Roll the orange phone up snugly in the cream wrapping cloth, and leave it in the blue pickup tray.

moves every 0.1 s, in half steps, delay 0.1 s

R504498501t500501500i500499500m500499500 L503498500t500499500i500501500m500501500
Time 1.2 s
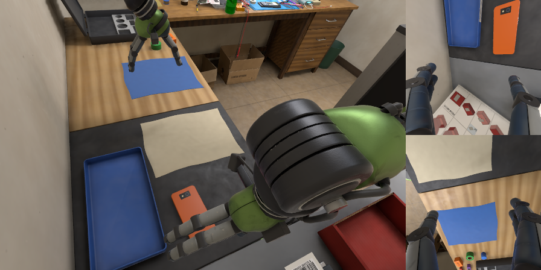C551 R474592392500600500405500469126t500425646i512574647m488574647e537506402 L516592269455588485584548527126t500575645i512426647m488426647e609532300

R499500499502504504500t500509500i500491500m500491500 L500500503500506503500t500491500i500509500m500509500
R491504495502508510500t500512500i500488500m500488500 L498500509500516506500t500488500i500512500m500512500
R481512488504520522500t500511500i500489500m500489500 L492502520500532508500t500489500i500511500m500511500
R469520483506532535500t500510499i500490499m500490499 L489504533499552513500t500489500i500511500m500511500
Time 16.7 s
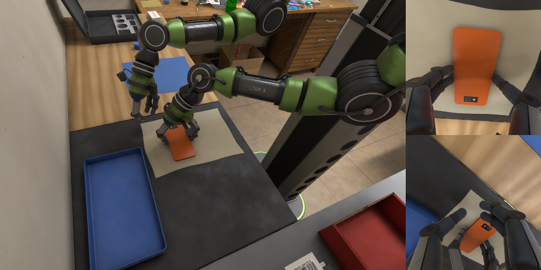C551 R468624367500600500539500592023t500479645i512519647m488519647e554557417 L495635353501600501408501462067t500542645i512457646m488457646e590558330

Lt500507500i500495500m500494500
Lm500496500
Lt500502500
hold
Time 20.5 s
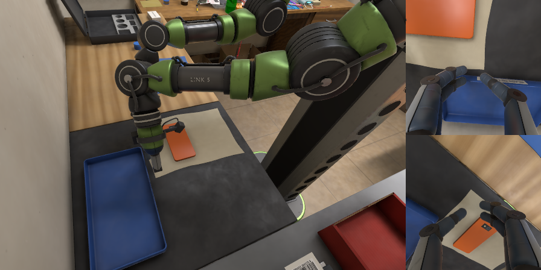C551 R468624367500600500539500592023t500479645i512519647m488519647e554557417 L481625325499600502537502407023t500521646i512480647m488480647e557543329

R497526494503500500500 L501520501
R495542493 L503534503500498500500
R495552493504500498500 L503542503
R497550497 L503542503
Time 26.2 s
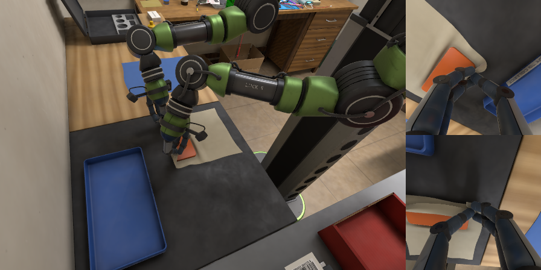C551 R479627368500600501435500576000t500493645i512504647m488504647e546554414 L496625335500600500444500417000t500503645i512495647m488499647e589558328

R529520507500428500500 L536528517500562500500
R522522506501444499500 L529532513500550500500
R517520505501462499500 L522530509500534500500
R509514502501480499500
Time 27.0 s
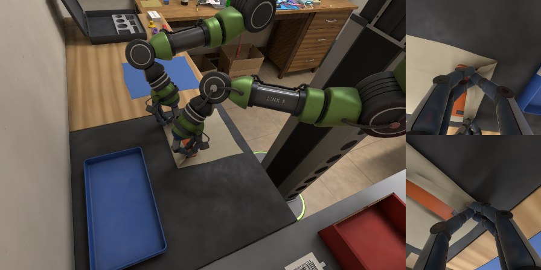C551 R484632369501600500407500536000t500493645i512504647m488504647e543553411 L503632338500600500414500449000t500503645i512495647m488499647e600560325

Lt500485492
Rt500509495i500494496m500494496 Lt500493495i500508495m500505496
Rt500496499i500506499m500506499 Lt500507499i500495498m500491499
Rt500487500i500513499m500514500 Lt500516500i500487499m500484500
R501498501t500485501i500516500m500516501 Lt500518501i500485500m500485500
Ri500512501 Lt500513502m500486501
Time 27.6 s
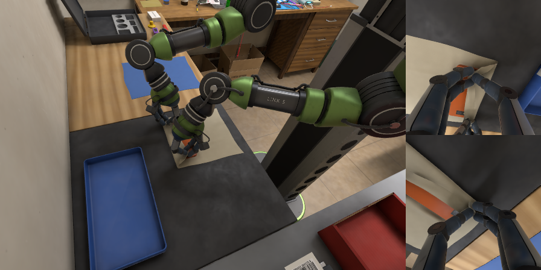C551 R484632369501600501407500536002t500489644i512509646m488509646e542553411 L503632338500600500414500449000t500509644i512490646m488493645e600560325

Ri500506501m500505501 L501498501i500495501m500493501
Rt500499500m500501500 Lt500501501
Lm500499500
R503490500 L501492501
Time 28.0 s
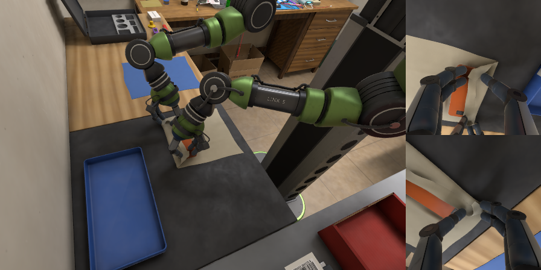C551 R484632369501600501407500536024t500479645i512520647m488520647e543553411 L503632338500600500414500449024t500521646i512480647m488480647e600560325

R503482500 L503482500
R510470504 L509470502
R519462509499502501500 L519462503500496500500
R542466519499506501500 L540466509500490500500
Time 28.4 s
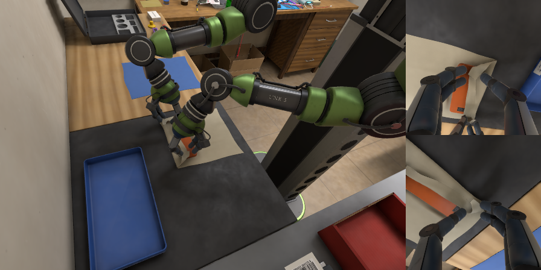C551 R485629369500600500407500536024t500479645i512520647m488520647e544553411 L503629339500600500414500449024t500521646i512480647m488480646e601560325

R565476532500508500500 L561476513501484499500
R587488541501512501500 L582488517501478499500
R598494546501514501500 L593496520501476499500
R604500549501514501500 L597500521500474500500
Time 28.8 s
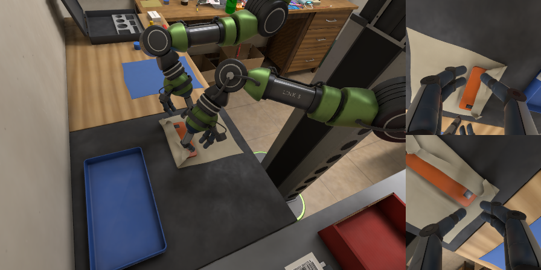C551 R495625375500600500409499541024t500479645i512520647m488520647e555557417 L513625341500600500419500441024t500521646i512480647m488480646e607560323

R606500550500514500500 L597502521500474500500
R606502550500514500500 L597502521501474499500
R604502552500514500500 L596502520501474499500
R597504548501514501500 L589504519501476499500
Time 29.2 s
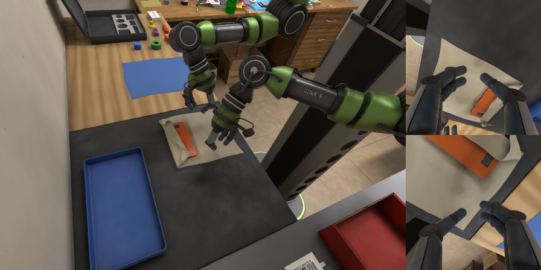C551 R513625383499600500412499548024t500479645i512520647m488520647e573560426 L529625344500600501429500430024t500521646i512480647m488480646e618560319

R585508543501512501500 L579508518501478499500
R562510530 L557510512501484499500
R538510518500504500500 L537512507500490497500
R517508508
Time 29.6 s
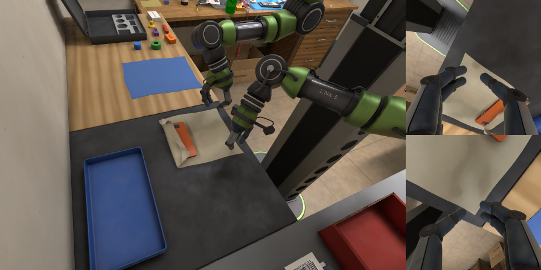C551 R526627389498600501415498553024t500479645i512520647m488520647e589560433 L542627347500600501438501422024t500521646i512480647m488480646e624559314

L507506501
hold
L501500501
hold
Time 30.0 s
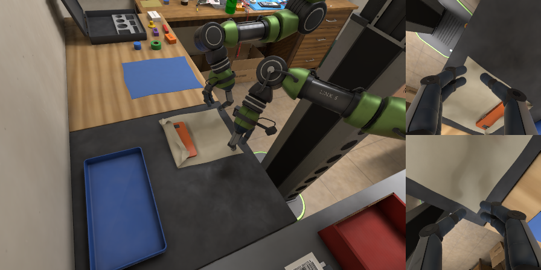C551 R527628390499600501416498554024t500479645i512520647m488520647e591559433 L543628347501600501439501421024t500521646i512480647m488480646e624559313

hold
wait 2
L499500501
hold
hold
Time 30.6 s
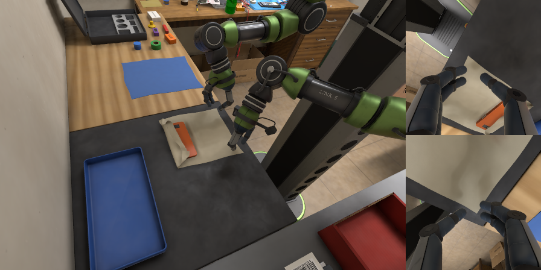C551 R527628390499600501416498554024t500479645i512520647m488520647e591559433 L543628347501600501439501421024t500521646i512480647m488480646e624559313

hold
R501512499 L503512503
R503526497 L503526503
R503538497 L504538501501500501500
R501540499500502500500 L504540501
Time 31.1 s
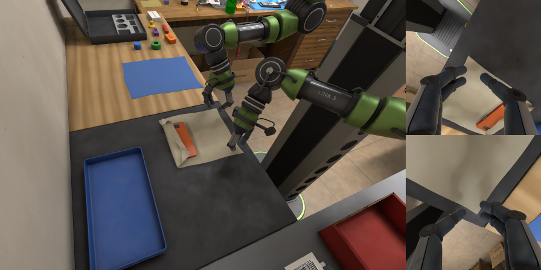C551 R527629390499600501416498554024t500479645i512520647m488520647e591559433 L543629348501600501439501421024t500521646i512480647m488480646e623559313

R501532499 L503532500
R500522500 L501522501
hold
Lt500501500
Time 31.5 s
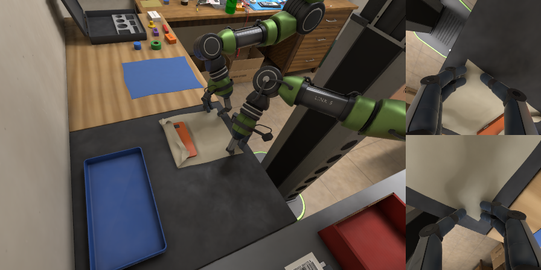C551 R527635389499600501416498554024t500479645i512520647m488520647e589559433 L543635348501600501438501421023t500521646i512480647m488480646e623559314

Rm500501500
hold
R501504501
hold
R503504500t500504501i500495500m500495500 L501506501t500496500i500505500m500504500
R503504497 L500506503
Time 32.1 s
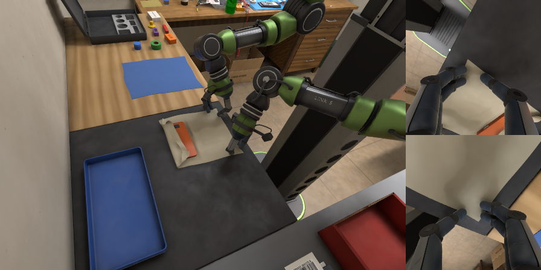C551 R527635389499600501416498554024t500479645i512520647m488520646e589559433 L543635348500600501439501421023t500521645i512480647m488480646e623559314

R504506496t500504500i500495500 Lt500496500i500505500m500504500
R501506496t500505500i500495500m500495500 L500506503t500496500i500505500m500504500
R501506496t500505500i500495500m500495500 Lt500496500i500505500m500504500
Ri500495500m500495500 L500506503t500496500i500505500m500504500
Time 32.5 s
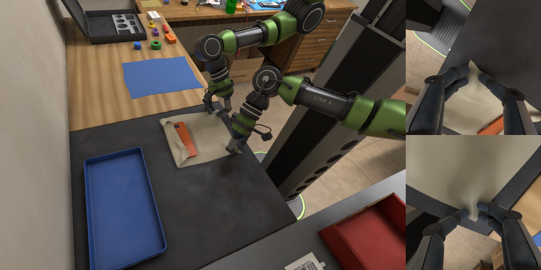C551 R527635389499600501416499554012t500484645i512514647m488514646e589559433 L543635348500600501439501421013t500517645i512486646m488485646e622559314

R503506497t500504500i500495500m500495500 Lt500496500i500505500m500504500
R503506497t500504500i500495500m500495500 L501506501i500505500m500504500
Rt500504500i500495500m500495500 Lt500496500i500505500m500504500
Rt500504500i500495500m500496500 L503506500i500505500m500504500
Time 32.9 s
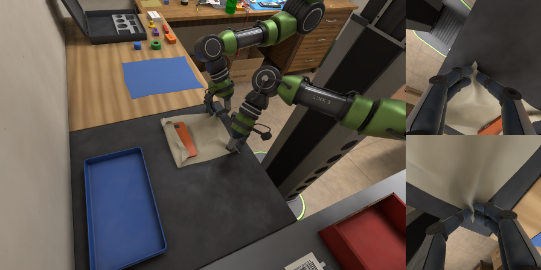C551 R528635388499600501416499554002t500489645i512508646m488508646e589559433 L542635349500600502439501421004t500512645i512492646m488490646e622559314

Rt500504500i500495500m500496500 Lt500497500i500505500m500504500
Rt500499500i500495500m500496500 Lt500497500i500505500m500504500
Rt500499500i500496500m500496500 Lt500497500i500505500m500504500
R501506501t500504499i500498499m500498499 Lt500496500i500505500m500504500
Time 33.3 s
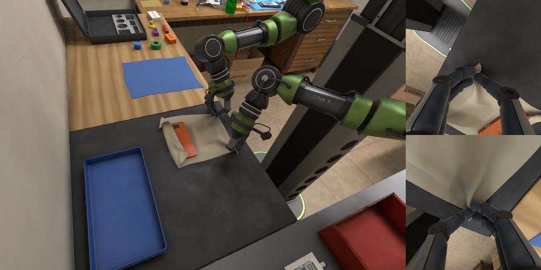C551 R528635388499600501416498554000t500489645i512502647m488503646e589559433 L542635349500600502439502421000t500510645i512495647m488494647e622560314

R501500501t500511496i500494497m500495497 L503502497i500501500m500505500
R500492500500502500500t500516493i500490495m500491495 L501494496499498499500t500500499m500506500
R496480499500504500500t500516492i500489494m500490494 L497482494499494499500t500496498i500505498m500504498
R490468496500508500500 L491470495500492500500t500489496i500511496m500508496
R487462494500512500500m500490495 L487462494500488500500t500484492i500514493m500511493
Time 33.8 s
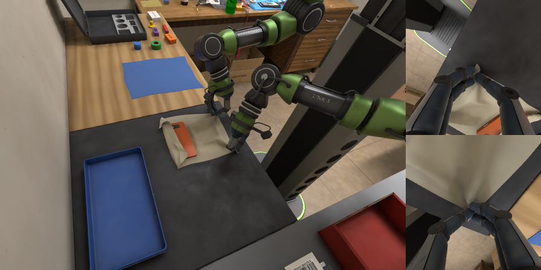C551 R527633388499600501417499556000t500492645i512502646m488502646e589560433 L542633349501600501440502420000t500510645i512496647m488496647e622560314

R483462492500516500500 L484462494500486500500t500483492i500515493m500512494
R485470492500514500500 L486468495500486500500
R490480496 Li500514493
hold
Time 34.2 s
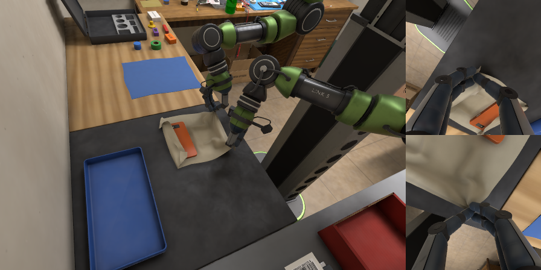C551 R524628386499600501422499562000t500492644i512502646m488502646e589560433 L539628348501600502446502416000t500508645i512497647m488496646e621560316

hold
R501498499 L501498499
hold
R500498497500502500500 L500498497500498500500
R491492495500508500500 L493492496499492499500
R480484490500518500500 L481484491499482499500
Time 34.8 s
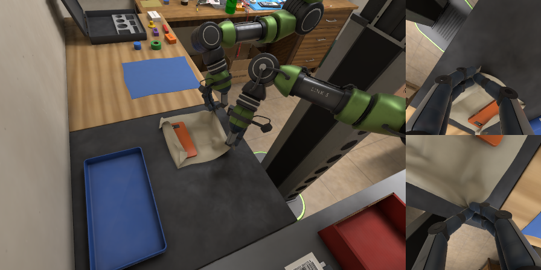C551 R524627386499600501422499563000t500492644i512502646m488502646e588560433 L539627347501600502447502415000t500508645i512497647m488496646e620560316

R458472481499534501500 L460470485497466500500
R439464474499550501500 L442462477499452501500
R425462467499562501500 L427460474499440501500
R416466464500570500500 L419466470499434499500
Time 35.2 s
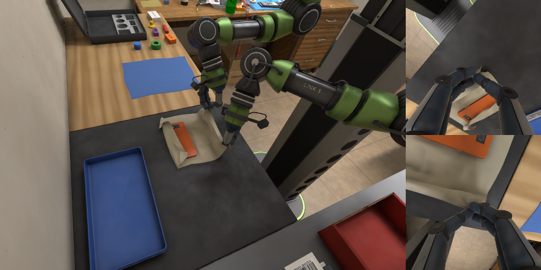C551 R518623383499600501434499575000t500492644i512502646m488502646e585560431 L533623345501600501461501408000t500508645i512497647m488496646e615560320

R413474462500572500500 L414474467499430499500
R410480462497574500500 L412480466497428500500
R410488459499574501500 L412488466499428504500
R410496462499576501500 L412496466499426507500
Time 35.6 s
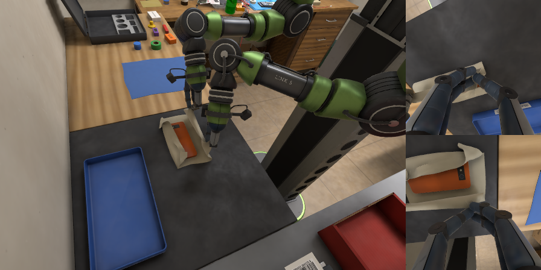C551 R503618377500600501469499595000t500492644i512502646m488502646e577561427 L519618340501600501500501400000t500508645i512497647m488496647e599560326

R412506460499576501500 L415506466502426510500
R410514462499576501500 L415514466502428510500
R412526463499572501500 L416526467500430506500
R416538464500568503500 L419538467500434497500
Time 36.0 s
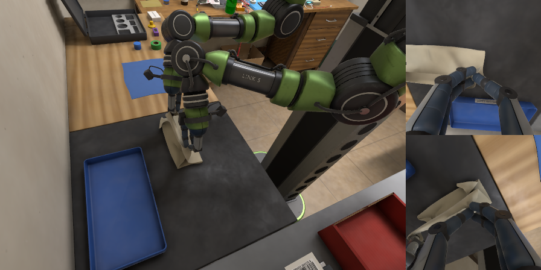C551 R488619370501600500512499599000t500492644i512501646m488502646e569560423 L504619335496600501541503409000t500507645i512496647m488495647e583556329

R426550471500560503500 L429550471500442492500
R439560477500552503500 L441558476498450490500m500514493
R455558486500536503500 L462556482498464493500
R473550494500524503500 L480546487498476496500
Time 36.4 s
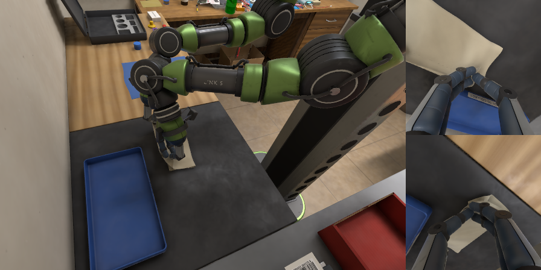C551 R475626364501600500547500589000t500492644i512501646m488502646e560559419 L491627331498600500569501428000t500506645i512496647m488493648e561546330

R487532499 L494530492
L503516494500494500500
hold
L507506495
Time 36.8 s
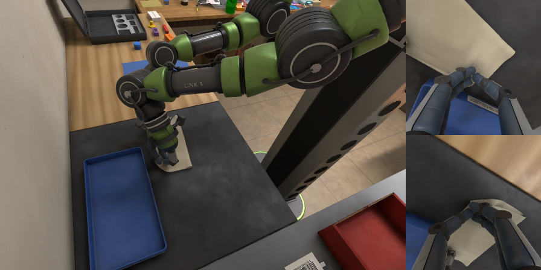C551 R472633363501600499555500583000t500492644i512501646m488502646e556558417 L487632330500600500576500435000t500506644i512496647m488492648e551538330

hold
hold
R499498507t500511495i500494496m500494496 L507502495t500490495i500511495m500512494
R502494507t500492501i500513502m500512502 L507498495t500510501i500490501m500492500
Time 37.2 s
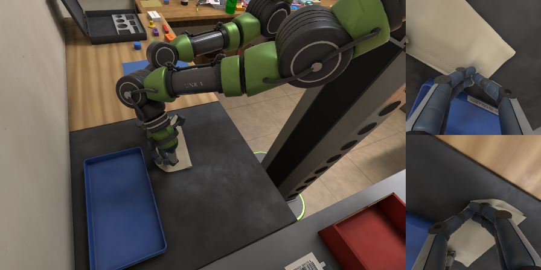C551 R472633362500600499556501583000t500492644i512501646m488502646e556558417 L487632330500600500576500436000t500506644i512496647m488492648e550538330

R502488507t500472503i500531503m500532503 L508494497t500536503i500468502m500470501
R503482506t500464502i500543501m500537502 L507486498500506500500t500542502i500454500m500463500
R502468504t500470500m500535499 L506470503500520500500i500456497
R502454507501498501500t500481498i500521498 L505458507500538500500t500519498i500470496m500479497
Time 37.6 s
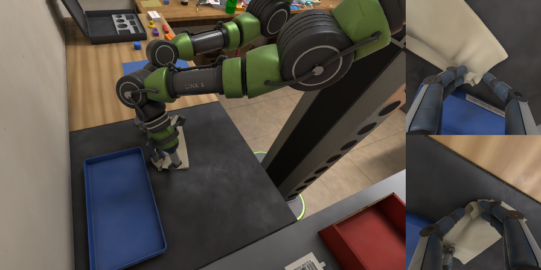C551 R471631363500600499556500583040t500470647i512527649m488527649e557558417 L487631329500600500576500435046t500534648i512472649m488469649e552540330

R501448517501496501500 L509462517500560500500i500489498
R501450528500494500500 L513472528500580500500i500499500
R499456540500492500500i500502500 L517484537500592500500i500503501
R499460545500492500500 L518494543500598500500
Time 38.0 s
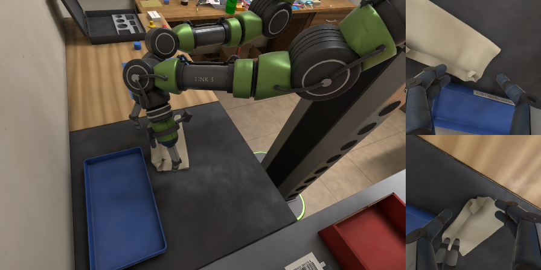C551 R471624366500600500554500584079t500451645i512547647m488547647e559558418 L488626331500600500554500416088t500552646i512445646m488449647e560545331

R497464548501492499500 L518498543500602500500
R498466550501492499500 L519500544500602500500
R498466550501492499500 L519500544500602500500
R498464550501492501500 L519502544501602501500
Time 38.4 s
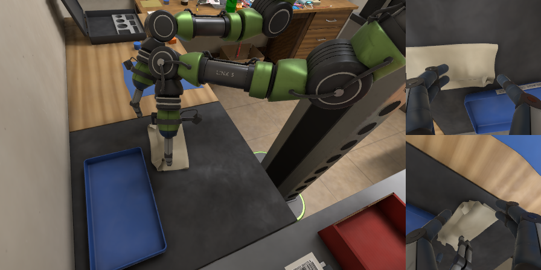C551 R471618373500600500550500586080t500451645i512548647m488548646e560559421 L491625338501600500499500400087t500553646i512448647m488448646e572552333

R497464548501492501500 L519502544501604501500
R497464548500492500500 L519502544501604501500
R498470541500492500500 L519508544501602501500
R499476534 L516514542501596501500
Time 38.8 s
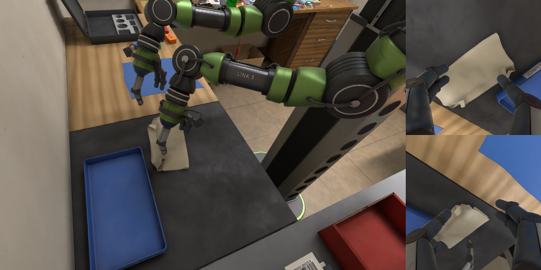C551 R470612382500600500546500589080t500451645i512548647m488548646e561559422 L494626346502600500443501418087t500553646i512448647m488448646e583556332

R500484521 L513518533501580501500
L510518525501560501500
L506512514501536501500
L505506507
